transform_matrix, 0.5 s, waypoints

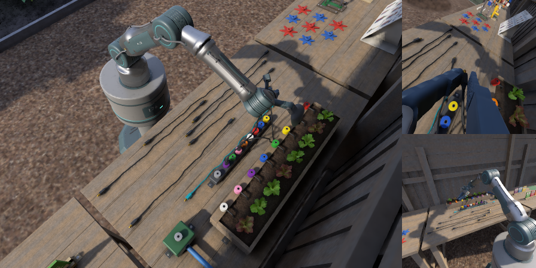R 653 305 175, -17 78 -60, 93 32 15, 14. Base. Camera 944 -374 987, -38 34 -86, 68 73 -1
matrix: -0.313 0.934 -0.170 0.653 0.532 0.321 0.783 0.305 0.786 0.155 -0.598 0.175; gripper: 0.014
base: 0.000 0.000 0.000

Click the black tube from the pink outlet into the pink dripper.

matrix: -0.692 0.701 -0.170 0.711 0.583 0.683 0.440 0.160 0.425 0.205 -0.882 0.201; gripper: 0.009
